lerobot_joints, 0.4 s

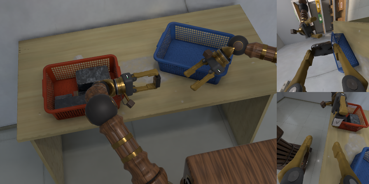R joints 106 31 84 89 144 53 -44, 481 23 216, -11 81 -58, 99 4 -13, 62. L joints 132 24 4 88 66 -81 -42, 526 161 203, 9 -99 -8, -7 7 -99, 60. Torso joints 226. Camera -302 338 1239, 60 -8 -80, -19 -98 -4
{"right_j1.pos": 106.5, "right_j2.pos": 31.3, "right_j3.pos": 83.9, "right_j4.pos": 89.0, "right_j5.pos": 144.3, "right_j6.pos": 53.2, "right_j7.pos": -44.3, "right_grip.pos": 62, "left_j1.pos": 131.7, "left_j2.pos": 24.1, "left_j3.pos": 3.7, "left_j4.pos": 87.6, "left_j5.pos": 66.2, "left_j6.pos": -81.0, "left_j7.pos": -41.8, "left_grip.pos": 60, "t1.pos": 226.1}

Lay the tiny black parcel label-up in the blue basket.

{"right_j1.pos": 100.8, "right_j2.pos": 33.1, "right_j3.pos": 90.9, "right_j4.pos": 88.8, "right_j5.pos": 145.2, "right_j6.pos": 51.3, "right_j7.pos": -33.3, "right_grip.pos": 62, "left_j1.pos": 127.1, "left_j2.pos": 26.3, "left_j3.pos": 10.0, "left_j4.pos": 92.6, "left_j5.pos": 74.2, "left_j6.pos": -84.0, "left_j7.pos": -35.1, "left_grip.pos": 52, "t1.pos": 226.8}
